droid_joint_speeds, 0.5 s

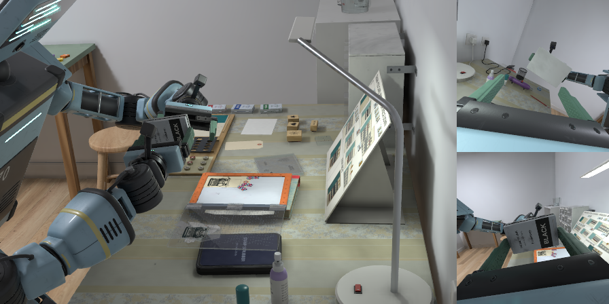R joints 92 41 -63 107 -30 32 100, 492 3 307, -1 100 9, 99 0 13, 96. L joints 71 49 -37 112 127 -41 -43, 508 102 280, 18 -98 -2, -96 -18 21, 110. Torso joints 372. Base. Camera 875 -1213 808, -19 90 -40, 98 17 -7

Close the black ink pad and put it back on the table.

[0.93, -0.09, -0.73, 0.15, -0.97, 0.12, 0.21, 0.27, 0.79, 0.27, -0.69, 0.14, -0.93, -0.15, 1.81, 0.00, 0.000, 0.000, 0.000, 0.000]
